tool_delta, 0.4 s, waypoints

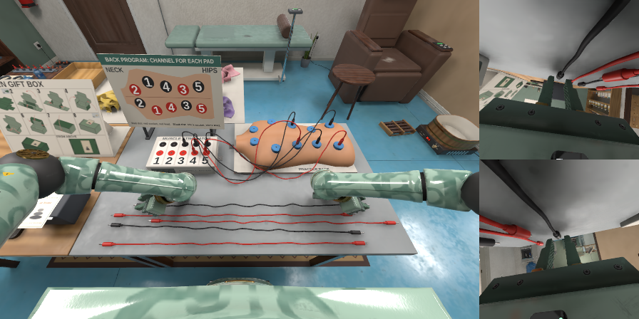R 421 568 248, 82 57 -2, 2 1 100, 21. L -337 568 246, -82 57 0, 0 0 -100, 21. Base. Head 0 53. Camera 593, 0 79 61, 100 0 0

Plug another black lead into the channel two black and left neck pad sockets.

R509500508500500500500 L509499507501500500500 B500500500
